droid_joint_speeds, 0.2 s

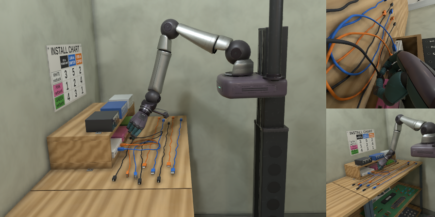R joints 19 69 13 97 -82 -33 -33, 575 56 35, 56 1 -83, -1 100 0, 2, tips 18 34 106, 19 57 108, 7 45 63, -10 43 56, -22 42 51. Torso joints 848. Base. Camera 341 1432 496, 5 -97 -22, -100 -4 -5

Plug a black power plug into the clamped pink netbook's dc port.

[-0.01, 0.01, -0.01, -0.03, -0.07, -0.02, 0.04, 1.00, 0.000, 0.000, 0.000, 0.000, 0.000, 0.000, 0.000, 0.000, 0.000, 0.000, 0.000, 0.000, 0.000, 0.000, 0.000, 0.000, 0.000, 0.000, 0.00]
